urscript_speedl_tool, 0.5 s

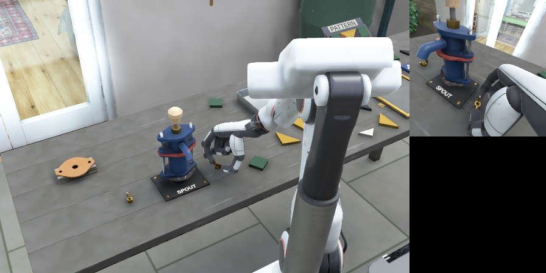R 35 910 993, -30 91 -30, -70 1 72, 18, tips 24 39 154, 25 92 156, 9 64 89, -14 61 79, -31 59 72. Base. Camera 944, 0 62 78, 100 0 0

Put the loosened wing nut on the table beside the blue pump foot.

speedl(in_tool([-0.023, 0.000, 0.049, 0.00, 0.00, 0.01]), a=5)
rq_move(250)
set_thumb([0.000, 0.000, 0.000])
set_index([0.000, 0.000, 0.000])
set_middle([0.000, 0.000, 0.000])
set_ring([0.000, 0.000, 0.000])
set_little([0.000, 0.000, 0.000])
set_base([0.000, 0.000, 0.000])
